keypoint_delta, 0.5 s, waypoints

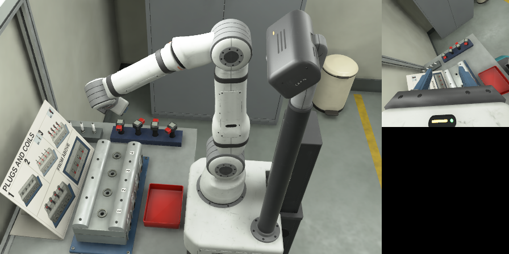R -220 922 1007, 1 75 66, 85 34 -40, 66. Base. Camera 1341, 2 71 70, 100 -2 0

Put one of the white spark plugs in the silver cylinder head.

R464600666460553384378529400 B500500500
